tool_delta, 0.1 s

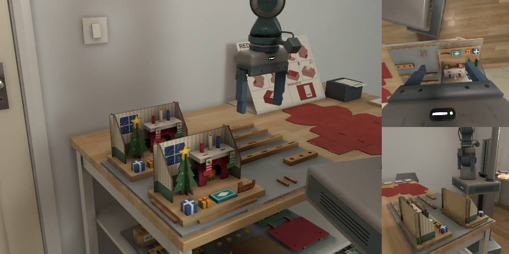R 157 284 888, 0 100 0, -82 0 -57, 100. Camera 549, 0 36 93, 100 -1 0

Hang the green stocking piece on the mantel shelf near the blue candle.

done
